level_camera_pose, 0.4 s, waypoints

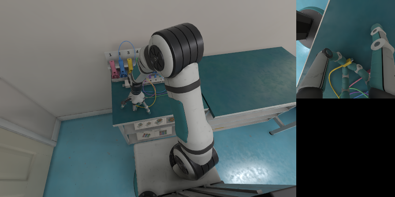R -78 742 435, -4 99 -12, 21 12 97, 7, tips 0 -11 132, 96 -31 142, 7 9 132, -7 10 132, -96 -31 142. Base. Head -10 56. Camera 756, 0 83 56, 100 0 0
R480686359496599488521512597007t500500500i500500500m500500500r500500500l500500500 B500500500 E500500

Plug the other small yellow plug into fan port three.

R483687359482592466544538581000t500505497i495501503m498497498r502497497l505501503 B500499500
